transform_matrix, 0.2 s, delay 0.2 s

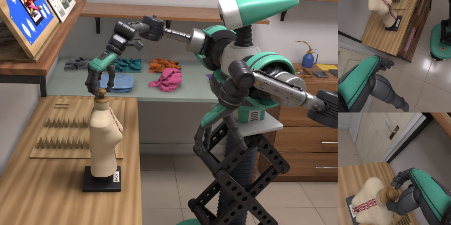R 582 42 369, 1 0 -100, 92 40 1, 38, tips 15 21 124, 24 73 125, 7 73 125, -10 41 65, -21 39 59. L 338 494 362, -23 27 -93, -60 72 36, 96, tips 15 12 123, 21 -106 124, 4 -106 125, -13 -107 122, -28 -104 102. Base. Camera 843 1387 910, -32 -85 -41, -94 33 6
right matrix: -0.396 0.918 0.012 0.582 0.918 0.396 -0.001 0.042 -0.006 0.010 -1.000 0.369; gripper: 0.038; thumb: 0.015 0.021 0.124; index: 0.024 0.073 0.125; middle: 0.007 0.073 0.125; ring: -0.010 0.041 0.065; little: -0.021 0.039 0.059
left matrix: -0.769 -0.597 -0.231 0.338 -0.640 0.720 0.270 0.494 0.005 0.355 -0.935 0.362; gripper: 0.096; thumb: 0.015 0.012 0.123; index: 0.021 -0.106 0.124; middle: 0.004 -0.106 0.125; ring: -0.013 -0.107 0.122; little: -0.028 -0.104 0.102
base: 0.000 0.000 0.000

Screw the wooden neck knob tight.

right matrix: -0.930 0.366 0.010 0.583 0.366 0.930 0.001 0.041 -0.009 0.005 -1.000 0.370; gripper: 0.030; thumb: 0.015 0.030 0.123; index: 0.023 0.070 0.125; middle: 0.006 0.069 0.124; ring: -0.010 0.040 0.066
